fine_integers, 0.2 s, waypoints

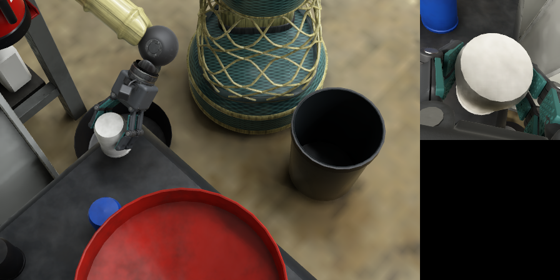R 702 -398 856, 57 -52 -63, -67 -74 0, 76. Camera 1280 -143 1945, -45 -2 -89, 1 100 -4
70225,-39834,85592,24111,-9332,11430,7571

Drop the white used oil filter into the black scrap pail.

70054,-38432,87653,24088,-9332,11445,6600
